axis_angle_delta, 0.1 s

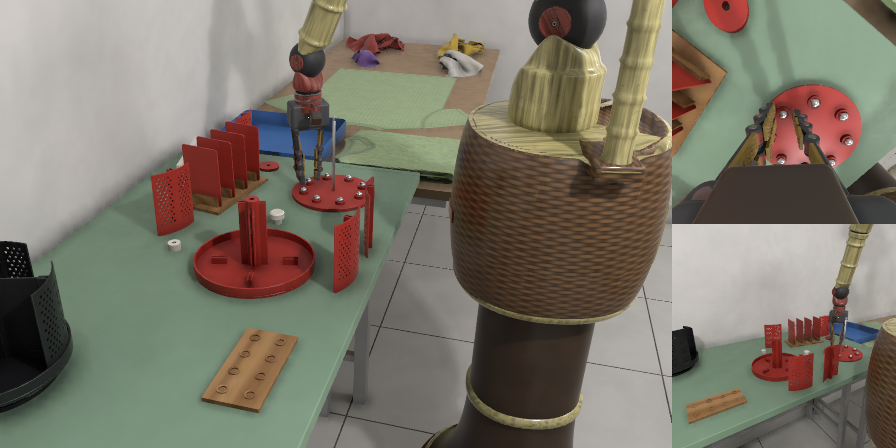R 512 -307 40, 0 0 -100, -94 -35 0, 27. Base. Camera 376 1228 699, 4 -89 -46, -100 -5 1

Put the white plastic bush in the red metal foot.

position: 1.0 1.2 1.9; rotation: -0.87 -0.50 0.00 1.0; gripper: 4.0
base: 0.0 0.0 0.0
